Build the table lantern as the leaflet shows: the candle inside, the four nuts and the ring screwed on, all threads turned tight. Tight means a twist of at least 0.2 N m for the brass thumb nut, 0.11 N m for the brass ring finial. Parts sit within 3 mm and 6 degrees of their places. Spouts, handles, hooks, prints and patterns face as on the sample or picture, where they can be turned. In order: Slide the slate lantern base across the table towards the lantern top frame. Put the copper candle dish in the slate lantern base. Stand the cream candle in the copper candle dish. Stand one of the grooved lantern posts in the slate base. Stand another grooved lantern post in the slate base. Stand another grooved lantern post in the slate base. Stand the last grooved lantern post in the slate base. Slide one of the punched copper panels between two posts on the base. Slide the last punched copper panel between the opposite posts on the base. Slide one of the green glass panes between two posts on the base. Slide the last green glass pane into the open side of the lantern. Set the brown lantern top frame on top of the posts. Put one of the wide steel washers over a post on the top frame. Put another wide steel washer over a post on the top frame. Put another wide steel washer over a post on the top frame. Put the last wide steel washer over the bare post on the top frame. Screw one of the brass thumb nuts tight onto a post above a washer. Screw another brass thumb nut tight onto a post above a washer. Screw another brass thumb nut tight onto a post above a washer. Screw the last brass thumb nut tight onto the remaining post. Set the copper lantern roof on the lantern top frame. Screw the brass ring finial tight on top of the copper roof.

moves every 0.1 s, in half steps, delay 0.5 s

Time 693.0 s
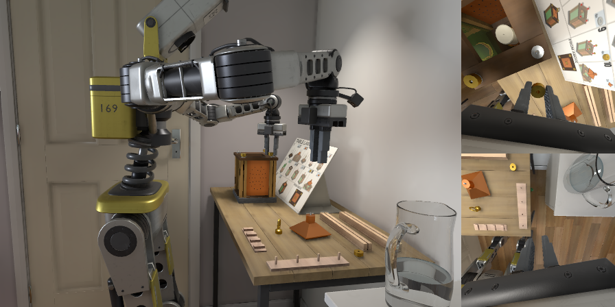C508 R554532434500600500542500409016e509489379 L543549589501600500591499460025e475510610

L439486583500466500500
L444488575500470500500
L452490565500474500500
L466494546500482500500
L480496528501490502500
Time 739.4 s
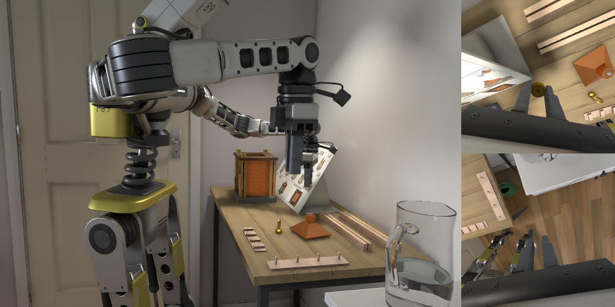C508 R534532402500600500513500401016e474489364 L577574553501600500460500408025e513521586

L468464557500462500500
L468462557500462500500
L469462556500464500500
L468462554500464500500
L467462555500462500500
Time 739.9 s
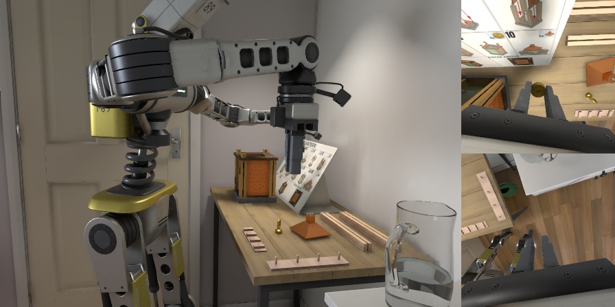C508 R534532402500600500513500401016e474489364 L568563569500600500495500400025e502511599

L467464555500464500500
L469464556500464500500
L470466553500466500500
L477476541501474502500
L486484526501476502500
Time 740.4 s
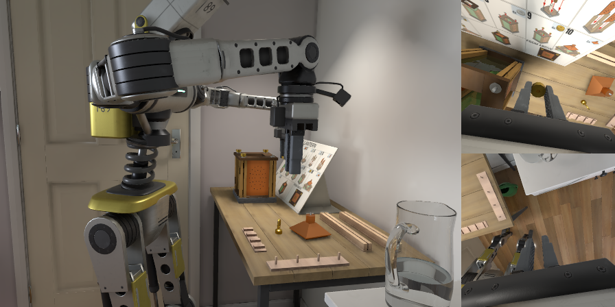C508 R534532402500600500513500401016e474489364 L559553585501600500531500405025e491490607

L493492512500450500500
L498498504500418500500
L498502501500402500500
L501500502500406500500
L500498500500444500500
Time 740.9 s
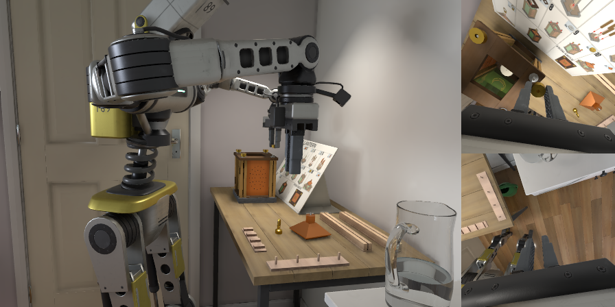C508 R533532402500600500513500401016e474489364 L551544599500600500562500421025e481470606

L500500500500482500500
hold
hold
L500510500500500500500
L500522500
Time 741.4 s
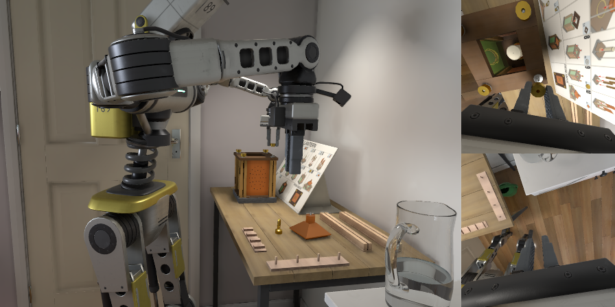C508 R534532402500600500513500401016e474489364 L550543600500600500598500480025e481467605

L502532499
L502534499
L500528500
L498520501
L500514500
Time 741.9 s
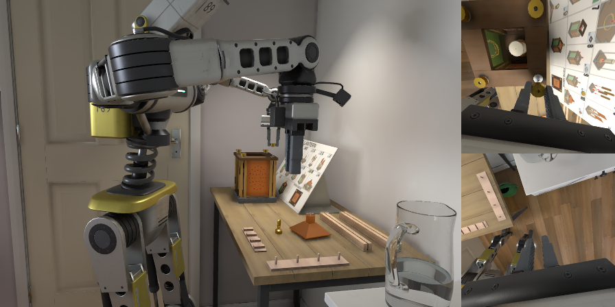C508 R534532402500600500513500401016e474489364 L550544600500600500599500488025e481467605

L502512499
hold
L500502500
hold
hold
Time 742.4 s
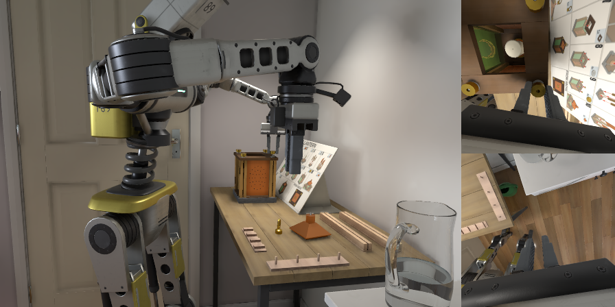C508 R534532402500600500513500401016e474489364 L550552600500600500599500488025e483471606

L500502500500542500500
L500502500500586500500
L500502500500600500500
L500502500500602500500
L500502500500602500500
L500502500500600500500
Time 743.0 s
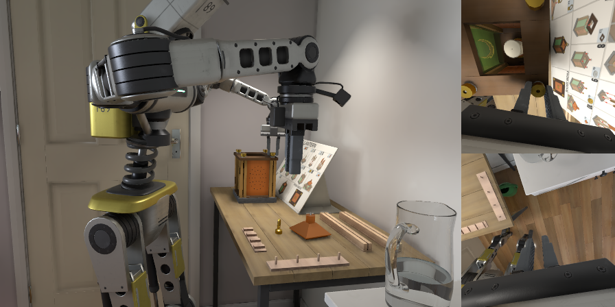C508 R534532402500600500513500401016e474489364 L550553600500600500597500475025e483471606

L500502500500600500500
L500502500500602500500
L500502500500602500500
L500502500500602500500
L500502500500602500500
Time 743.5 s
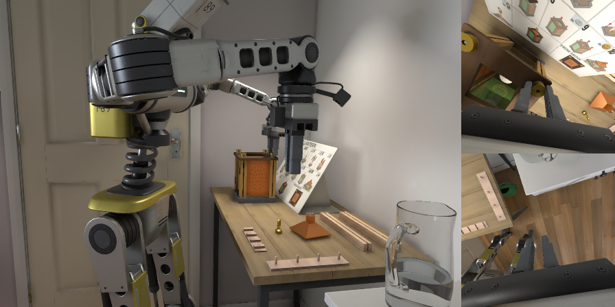C508 R534532402500600500513500401016e474489364 L550553600500600500535500406025e483473606

L500502500500602500500
L500502500500602500500
L500502500500600500500
L500502500500600500500
L500502500500602500500
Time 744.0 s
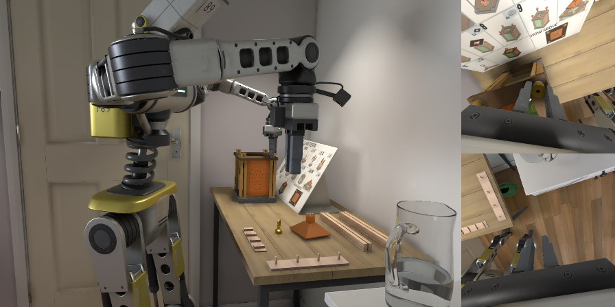C508 R534532402500600500513500401016e474489364 L550553600500600500450500413025e482474607

L500502500500602500500
L500502500500602500500
L500502500500602500500
L500502500500602500500
L500502500500600500500
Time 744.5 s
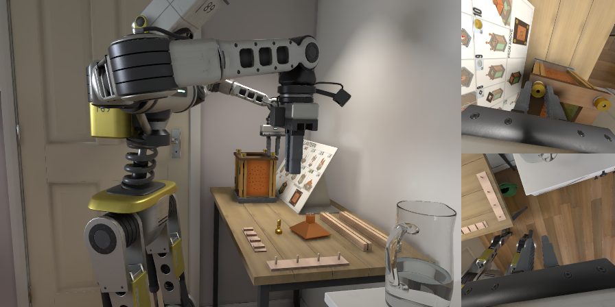C508 R534532402500600500513500401016e474489364 L550553600500600500400500492025e482475607

L500502500500594500500
L500502500500558500500
L500502500500520500500
hold
hold
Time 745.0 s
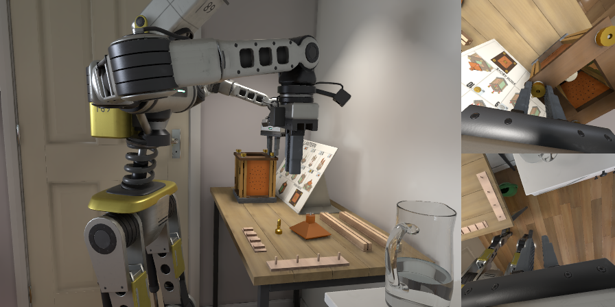C508 R534532402500600500513500401016e474489364 L550553600500600500445500584025e482476607

L500502500500500500510
L500502500500500500506
hold
hold
L500500500500492500500
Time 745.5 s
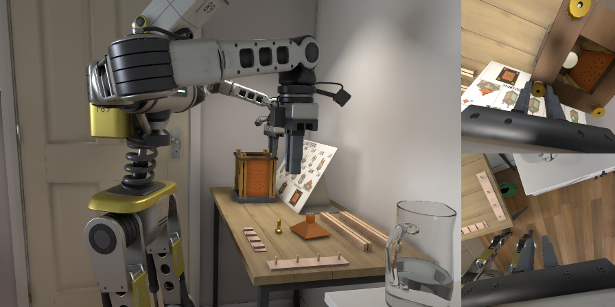C508 R534532402500600500513500401016e474489364 L550553600500600500469500595025e482476607

L501500502500454500500e498504501
L501500502500412500500
L500500500500396500500
L500500500500394500500
L500500500500392500500
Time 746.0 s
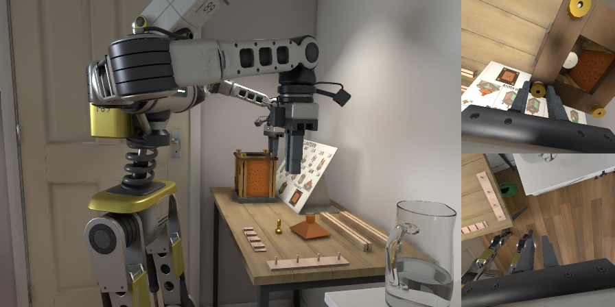C508 R534532402500600500513500401016e474489364 L550554600500600500467500595031e482476607

L500500500500392500500
L500500500500392500500
L500500500500392500500
L500498500500392500500
L500498500500394500500e500500500
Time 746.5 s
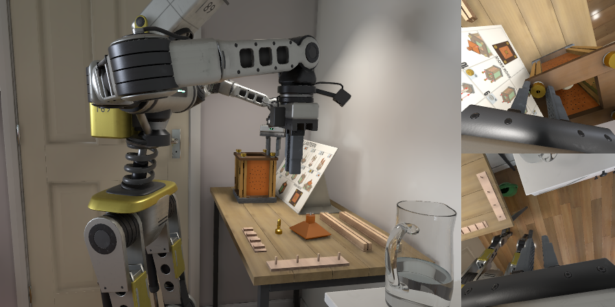C508 R534532402500600500513500401016e474489364 L550554600500600500408500539031e482476607

L500500500500394500500
L500502500500392500500
L500500500500392500500
L500500500500392500500
L500500500500392500500
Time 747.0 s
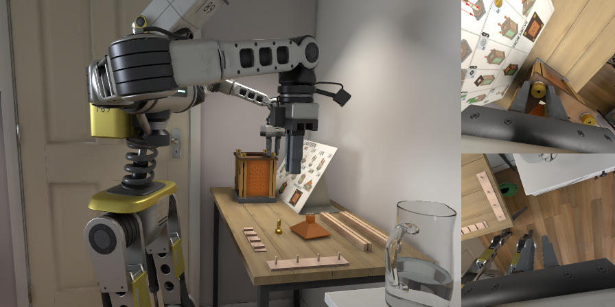C508 R534532402500600500513500401016e474489364 L550554600500600500419500441031e482475607

L500500500500394500500
L499500498500394500500
L500500500500392500500e500498500
L500500500500392500500
L500500500500394500500
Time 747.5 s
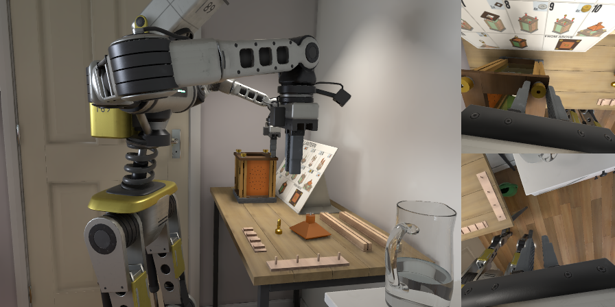C508 R534532402500600500513500401016e474489364 L550554600500600500519500402031e483473607

L500500500501394502500
L500500500500392500500
L500500500500392500500
L500500500500400500500
L500500500500438500500
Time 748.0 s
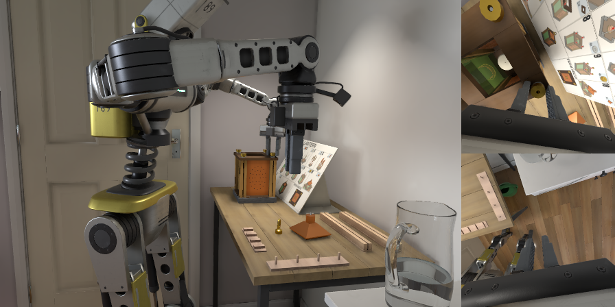C508 R534532402500600500513500401016e474489364 L550554600501600500590500456031e483472606

hold
L500500500500498500500
hold
L500500500500500500481
hold
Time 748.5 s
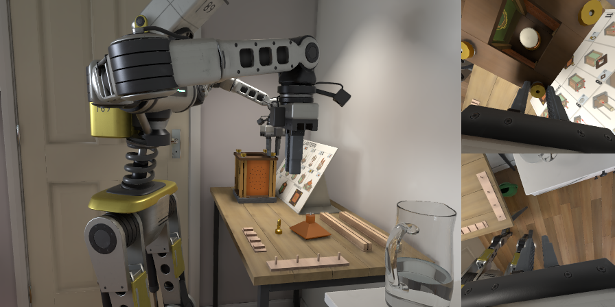C508 R534532402500600500513500401016e474489364 L550554600500600500588500548031e484470605

hold
hold
L500500500500508500500
L500500500500546500500
L500500500500586500500
L500500500500604500500
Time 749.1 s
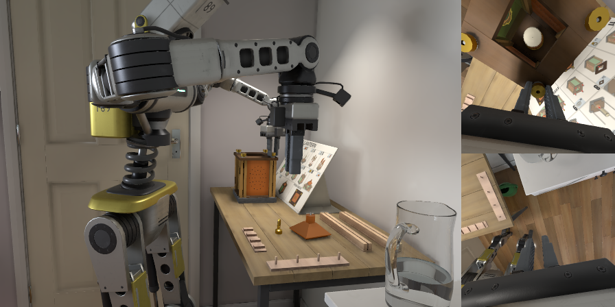C508 R534532402500600500513500401016e474489364 L550554600500600500586500552024e484469605

L500500500500608500500
L500500500500608500500
L500500500500608500500
L500500500500608500500
L500500500500608500500
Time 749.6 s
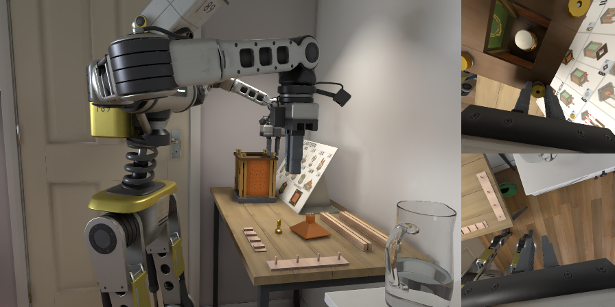C508 R534532402500600500513500401016e474489364 L550554600500600500598500520024e484470605

L500500500500608500500
L500500500500608500500
L500500500500608500500
L500500500500608500500
L500500500500606500500e495512503
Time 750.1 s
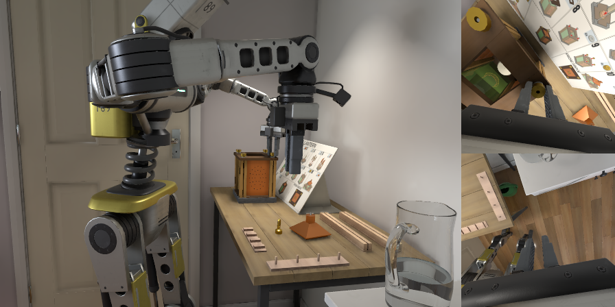C508 R534532402500600500513500401016e474489364 L550554600500600500567500426024e483472606

L500500500500606500500
L500500500500608500500
L500500500500608500500
L500500500500608500500
L500500500500608500500
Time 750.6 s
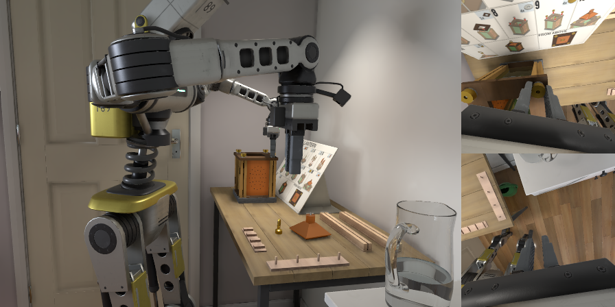C508 R534532402500600500513500401016e474489364 L550554600500600500471500404024e483474607

L500500500500608500500
L500500500500608500500
L500500500500608500500
L500500500500608500500
L500500500500608500500
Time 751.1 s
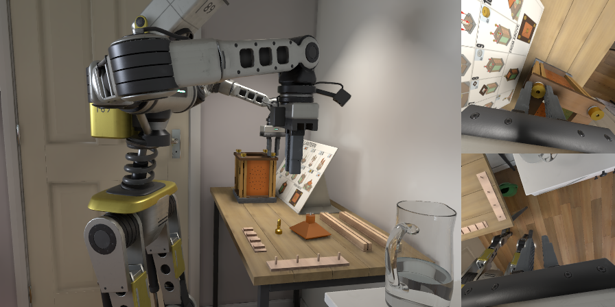C508 R534532402500600500513500401016e474489364 L550554600500600500401500486024e482476607

L500500500500600500500
L500500500500562500500
L500500500500522500500
hold
hold
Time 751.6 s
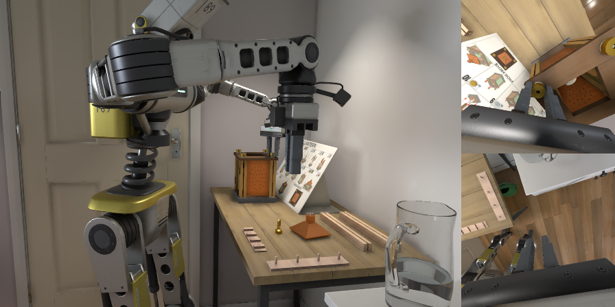C508 R534532402500600500513500401016e474489364 L550554600500600500437500578024e482477607

L500500500500500500510
L500500500500500500507
hold
hold
L500500500500492500500
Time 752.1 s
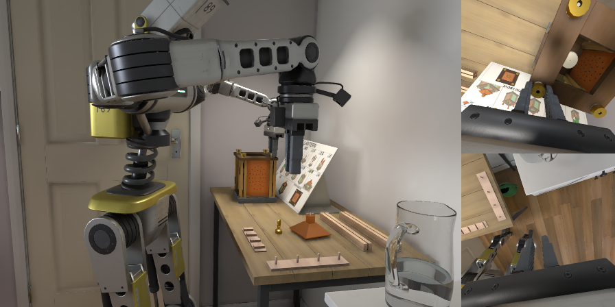C508 R534532402500600500513500401016e474489364 L550554600500600500471500596024e482477608

L500500500500456500500
L500500500500416500500
L500500500500400500500
L500498500500398500500
L500500500500396500500e498502501
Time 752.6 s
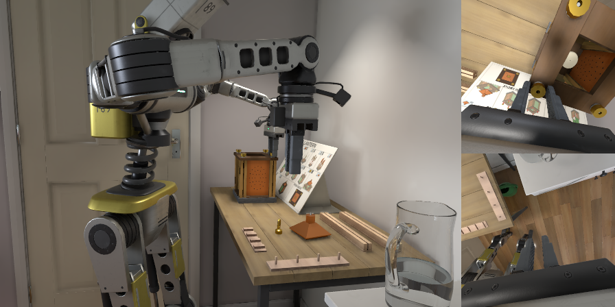C508 R534532402500600500513500401016e474489364 L550554600500600500470500595031e482477608

L500500500500396500500
L501500502500398500500
L501500502500396500500
L500500500499396498500
L500500500500398500500
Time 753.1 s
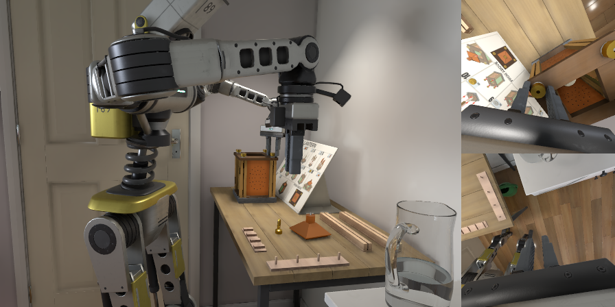C508 R534532402500600500513500401016e474489364 L550554600500600500415500552031e482476607

L499500498500398500500
L500500500500396500500
L500500500500396500500
L500500500500396500500
L500500500500396500500
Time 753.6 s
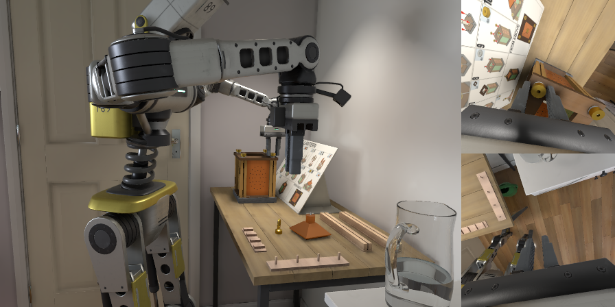C508 R534532402500600500513500401016e474489364 L550554600501600500410500457031e482475607

L500500500500398500500
L500500500500398500500e500500500
L500500500500396500500
L500500500500396500500
L500500500500396500500
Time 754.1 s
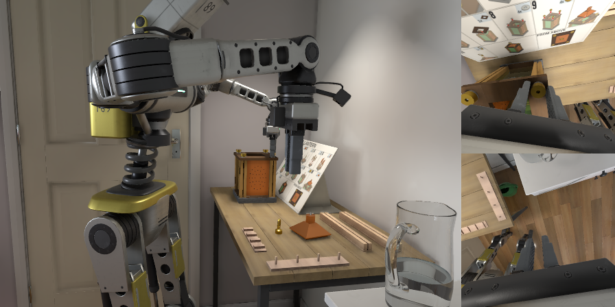C508 R534532402500600500513500401016e474489364 L550554600501600500497500400031e483473607

L500500500500396500500
L500500500500398500500
L500500500500398500500
L500500500500396500500
L500500500500396500500e502498499
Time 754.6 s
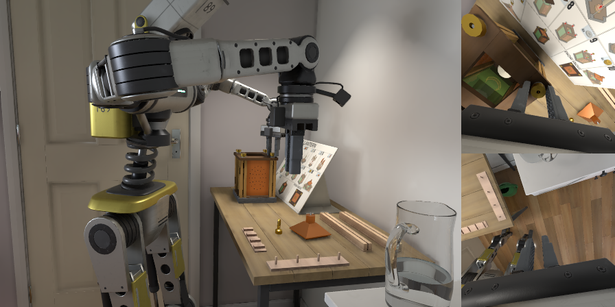C508 R534532402500600500513500401016e474489364 L550554600500600500582500442031e483472606

L500500500500396500500
L500500500498396501500
L500500500498404501500
L500500500500442500500
L500500500500480500500
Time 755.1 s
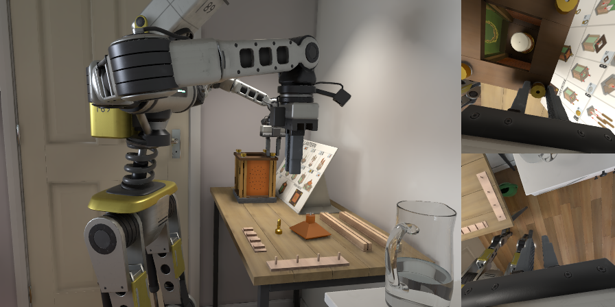C508 R534532402500600500513500401016e474489364 L550554600500600501596500527031e484470605

hold
hold
L500500500500502500481
hold
hold
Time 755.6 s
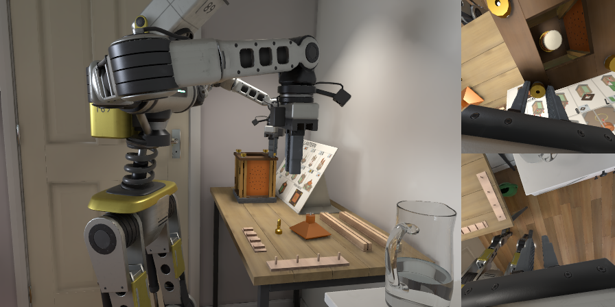C508 R534532402500600500513500401016e474489364 L550554600500600500543500590031e485469605

hold
L500500500500506500500
L500500500500544500500
L500500500500584500500
L500500500500600500500
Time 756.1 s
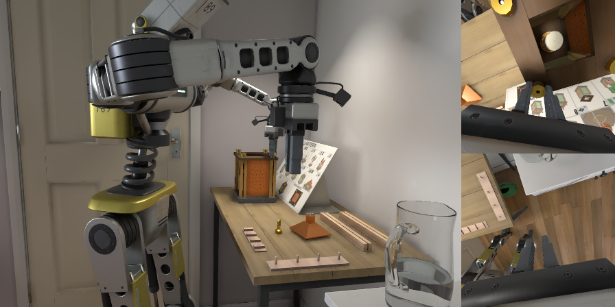C508 R534532402500600500513500401016e474489364 L550554600500600500542500591024e485469605

L500500500500602500500
L500500500502604499500
L500500500500604500500
L500500500499604498500
L500500500499604498500
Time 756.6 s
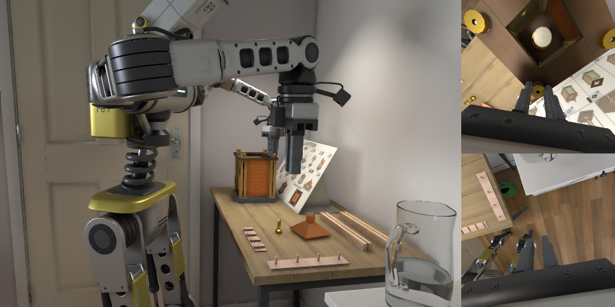C508 R534532402500600500513500401016e474489364 L550554600500600500576500565024e485470605

L500500500500602500500
L500500500500602500500
L500500500500604500500
L500500500500604500500
L500500500500604500500
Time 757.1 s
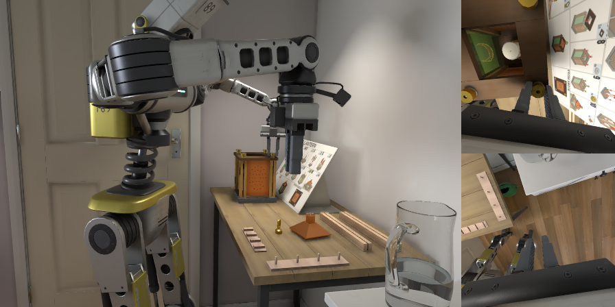C508 R534532402500600500513500401016e474489364 L550554600500600500593500462024e484472606

L500500500500604500500
L500500500500604500500
L500500500500604500500
L500500500500604500500
L500500500500604500500
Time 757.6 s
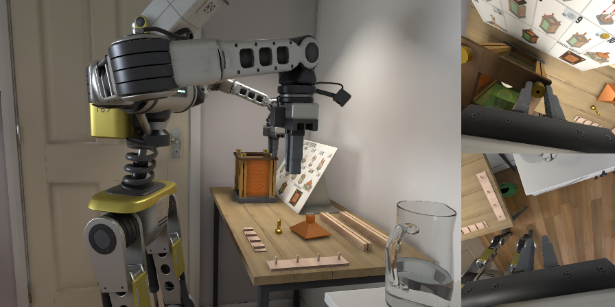C508 R534532402500600500513500401016e474489364 L550554600500600500529500404024e483473606

L500500500500602500500
L500500500500602500500
L500500500500604500500
L500500500500604500500
L500500500500604500500
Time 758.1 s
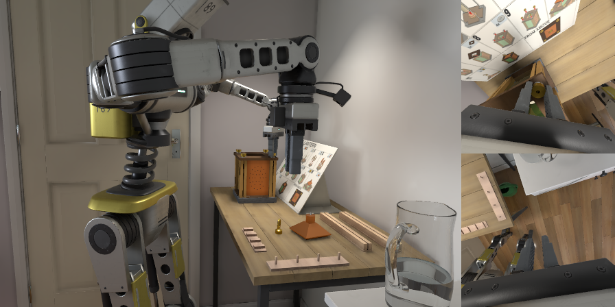C508 R534532402500600500513500401016e474489364 L550554600500600500428500430024e482474607

L500500500500604500500
L500500500500604500500
L500500500500604500500
L500500500500604500500
L500500500500596500500
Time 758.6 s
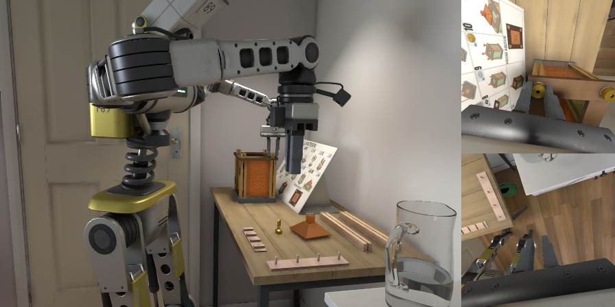C508 R534532402500600500513500401016e474489364 L550554600500600500402500522024e482475607

L500500500500558500500
L500500500500520500500
hold
hold
L500500500500500500510
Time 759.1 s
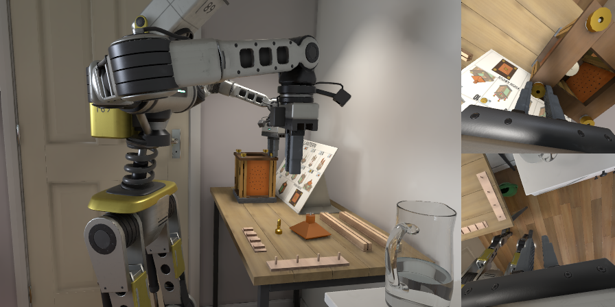C508 R534532402500600500513500401016e474489364 L550554600500600500455500589024e482476607

L500500500500500500508
hold
hold
L500500500500492500500e501508502
L500500500500454500500
